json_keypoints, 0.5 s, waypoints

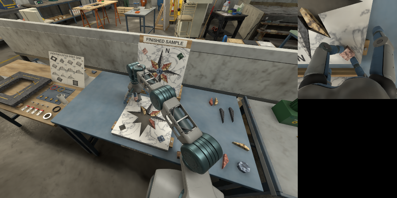R 570 463 53, 1 1 -100, 69 72 2, 34, tips 0 -27 157, 98 0 155, 0 26 158, -97 0 156. Base. Camera 16 188 694, 65 21 -73, 30 -95 0
{"arm": {"points": [568.5, 460.9, 172.6, 551.0, 443.2, 52.1, 588.2, 482.0, 53.0], "thumb": [0.0, -26.6, 157.0], "index": [98.4, 0.0, 155.4], "middle": [0.0, 26.2, 157.6], "ring": [-97.5, 0.0, 155.6]}, "base": [0.0, 0.0, 0.000]}

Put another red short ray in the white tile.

{"arm": {"points": [550.4, 418.1, 196.8, 530.2, 395.5, 76.6, 571.8, 441.3, 76.9], "thumb": [0.0, -29.8, 156.9], "index": [120.2, 0.0, 141.6], "middle": [0.0, 31.0, 157.4], "ring": [-117.5, 0.0, 143.8]}, "base": [0.2, 0.0, 0.000]}
